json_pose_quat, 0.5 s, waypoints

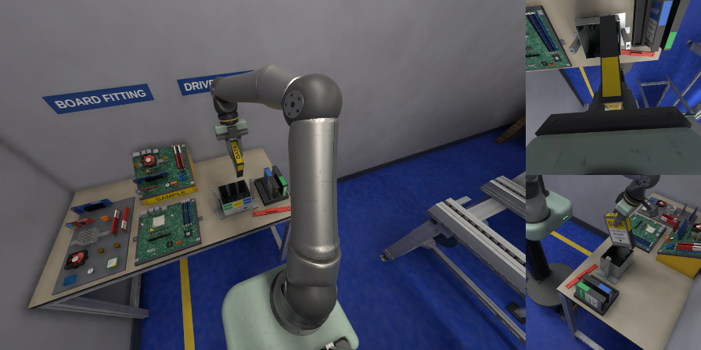R 518 39 336, -32 0 -95, 0 -100 0, 26. Camera 6 123 783, 62 -23 -75, -35 -94 0
{"arm": {"position": [0.518, 0.039, 0.336], "rotation": [0.003, 0.986, 0.000, -0.164], "gripper": 0.026}}

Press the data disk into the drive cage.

{"arm": {"position": [0.525, 0.074, 0.263], "rotation": [-0.002, 0.936, 0.001, -0.352], "gripper": 0.000}}
